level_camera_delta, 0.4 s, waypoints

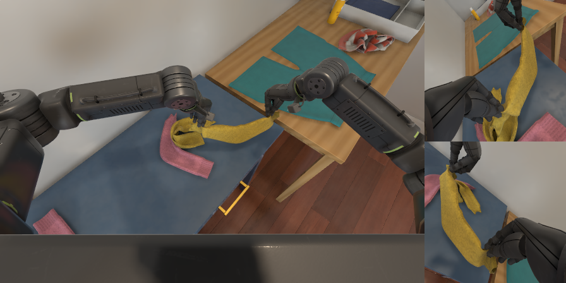R 183 491 387, 4 100 -8, -64 9 77, 0, tips 13 37 105, 23 42 105, 4 41 107, -11 38 102, -24 40 92. L -33 493 344, -10 98 -18, -46 -21 -86, 0, tips 8 -36 105, 17 -39 104, 3 -44 107, -10 -38 103, -23 -39 92. Base. Head 0 60. Camera 776, 0 87 50, 100 0 0

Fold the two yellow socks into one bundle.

R401492409487527499500t501523491i493489495m500491495r500501501l500500500 L395491459494526503500t507477491i499511495m501508496l500500500 B500500500
